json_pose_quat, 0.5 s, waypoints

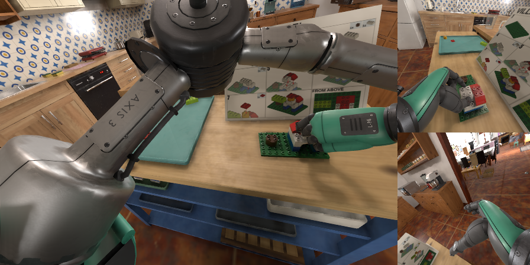R 467 -318 424, 72 43 -54, 50 -87 -1, 96, tips 15 -12 123, 21 106 124, 4 106 125, -13 107 122, -28 104 102. L 566 38 78, 58 27 -77, 41 -91 -1, 14, tips 16 -27 124, 16 -68 125, 6 -45 62, -10 -43 56, -22 -42 51. Base. Head 38 25. Camera 212 56 346, 54 56 -63, 58 -79 -19
{"right": {"position": [0.467, -0.318, 0.424], "rotation": [0.129, -0.848, -0.225, -0.461], "gripper": 0.096, "thumb": [0.015, -0.012, 0.123], "index": [0.021, 0.106, 0.124], "middle": [0.004, 0.106, 0.125], "ring": [-0.013, 0.107, 0.122], "little": [-0.028, 0.104, 0.102]}, "left": {"position": [0.566, 0.038, 0.078], "rotation": [0.074, -0.920, -0.198, -0.330], "gripper": 0.014, "thumb": [0.016, -0.027, 0.124], "index": [0.016, -0.068, 0.125], "middle": [0.006, -0.045, 0.062], "ring": [-0.010, -0.043, 0.056], "little": [-0.022, -0.042, 0.051]}, "base": [0.000, 0.000, 0.000], "head": [0.662, 0.437]}

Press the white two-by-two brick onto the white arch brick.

{"left": {"position": [0.572, 0.037, 0.069], "rotation": [0.075, -0.919, -0.200, -0.331], "gripper": 0.001, "thumb": [0.017, -0.048, 0.118], "index": [0.019, -0.046, 0.118]}}
